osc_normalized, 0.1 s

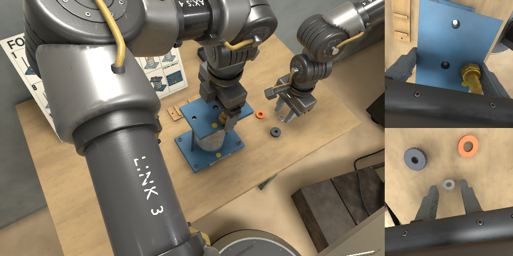R 446 -243 28, 0 0 -100, 100 0 0, 36. L 475 -1 186, 0 0 -100, -100 0 0, 94. Camera 200 243 739, 41 -27 -87, -50 -87 3

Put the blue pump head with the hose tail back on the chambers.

[-0.002, 0.000, -0.014, 0.000, 0.000, 0.000, 0.34, -0.003, 0.000, -0.017, 0.000, 0.000, 0.000, -0.27]
